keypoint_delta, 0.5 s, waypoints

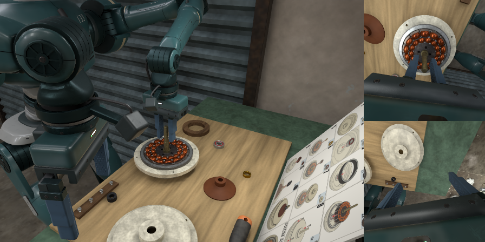R -134 279 278, -1 100 0, -9 -1 -100, 110. L -42 388 610, 1 100 0, -86 0 51, 28. Base. Camera 1318, 0 49 87, 100 0 0

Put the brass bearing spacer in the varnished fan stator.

R500500500 L502449501500500500500500500
